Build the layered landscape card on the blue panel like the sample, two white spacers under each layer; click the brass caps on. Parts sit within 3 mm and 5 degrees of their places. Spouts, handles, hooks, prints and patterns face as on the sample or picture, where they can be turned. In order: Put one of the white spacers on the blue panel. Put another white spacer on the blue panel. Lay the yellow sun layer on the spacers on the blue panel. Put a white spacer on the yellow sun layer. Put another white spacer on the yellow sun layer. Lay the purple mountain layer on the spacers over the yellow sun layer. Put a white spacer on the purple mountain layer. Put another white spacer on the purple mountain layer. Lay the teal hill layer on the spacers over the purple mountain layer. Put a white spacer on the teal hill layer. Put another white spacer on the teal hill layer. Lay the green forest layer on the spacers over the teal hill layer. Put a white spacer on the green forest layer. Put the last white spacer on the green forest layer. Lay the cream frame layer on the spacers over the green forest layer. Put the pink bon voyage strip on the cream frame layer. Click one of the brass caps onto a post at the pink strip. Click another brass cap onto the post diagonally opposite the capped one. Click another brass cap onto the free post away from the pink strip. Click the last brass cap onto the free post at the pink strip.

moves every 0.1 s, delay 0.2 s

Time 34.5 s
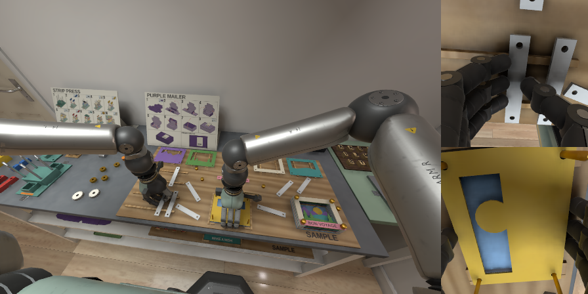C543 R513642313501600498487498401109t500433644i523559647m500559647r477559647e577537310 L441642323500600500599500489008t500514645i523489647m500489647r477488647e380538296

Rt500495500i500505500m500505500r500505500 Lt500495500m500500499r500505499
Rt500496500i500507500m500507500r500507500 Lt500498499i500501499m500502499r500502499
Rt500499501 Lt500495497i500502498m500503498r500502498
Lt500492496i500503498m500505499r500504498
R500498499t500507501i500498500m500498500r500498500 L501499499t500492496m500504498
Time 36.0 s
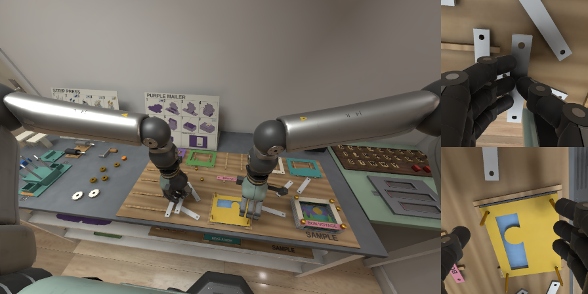C543 R535627312500600500473500404079t500447646i523543647m500544647r477544647e603527298 L467631322500600501599500489000t500511645i523493646m500493646r477493647e403529312

R536513499t500510500i500496500m500496500r500496500e527510484 L541491496500500500500
R525516498t500509500e518512490 L533494496
R513517499t500501499e509511497 L521500497
R505516499t500500499 L509505499
R500510499t500502500 L502504500
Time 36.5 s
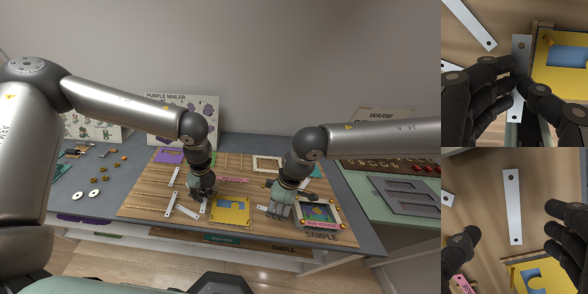C543 R554633312500600500468500405060t500459646i523537647m500537647r477537647e616533290 L489627320499600500599501489000t500511645i523493646m500493646r477493647e421526319

Rt500503500i500499500m500499500r500499500
Rt500506499i500497499m500497499r500497499
R500499499t500502500i500500499m500500499r500499500
Rt500501500i500501500m500501500
Rr500501500
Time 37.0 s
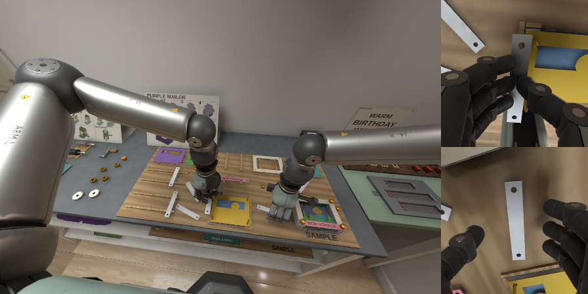C543 R555637312500600500468500405055t500462645i523535646m500535646r477535646e616534290 L490629320500600500599500489000t500511645i523493646m500493646r477493647e423527320

R499499499 L498500499
R498499499
hold
L499499499
hold
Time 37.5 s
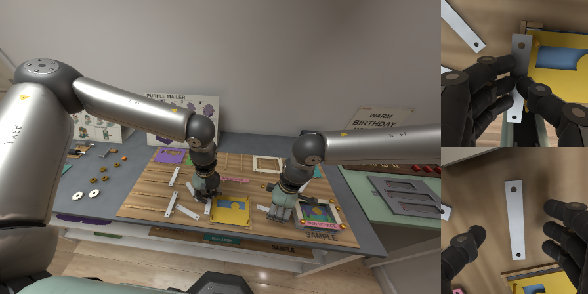C543 R555637312500600500468500405057t500462645i523536647m500536647r477536647e616534291 L490629320500600500599500489000t500511645i523493646m500493646r477493647e422527320

hold
R499500499t500504500i500496500m500496500r500497500 L504501498
R498500498t500507500i500493500m500493500r500493500 L509502496
R498500498t500510500i500490500m500490500r500490500 L510503496
R499501499t500511500i500489500m500489500r500489500 L508503496500501500500
R499502499t500512500i500488500m500488500r500488500 L504502497
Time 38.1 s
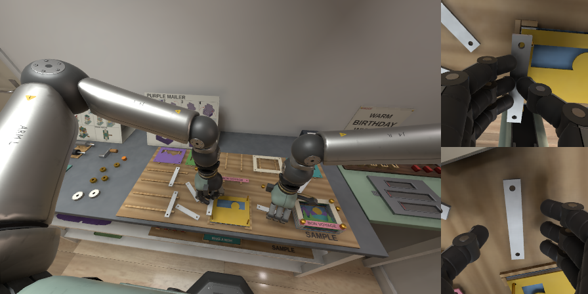C543 R554637312500600500468500405049t500466645i523532647m500532647r477532647e616535291 L492629319500600500599500489000t500511645i523493646m500493646r477493647e424527320

R498502498t500512500i500489500m500489500r500489500 L501502499
R498502498t500504499i500498499m500498499r500498499 L500504499
R499502499t500501500i500499500m500499500r500499500 L500507499
R499502499t500502500i500497500m500497500r500497500 L500511499
R499503498t500502500i500499500m500499500r500499500 L499515499
